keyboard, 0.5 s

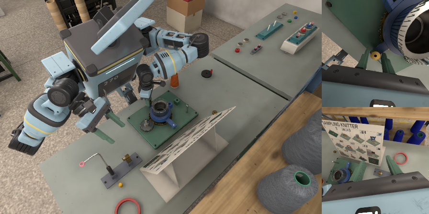R -180 575 348, 65 71 -27, -39 0 -92, 60. L -103 834 701, 1 100 1, -19 1 -98, 34. Base. Camera 1750, -3 78 62, 100 4 0

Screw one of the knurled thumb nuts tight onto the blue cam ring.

L> x34
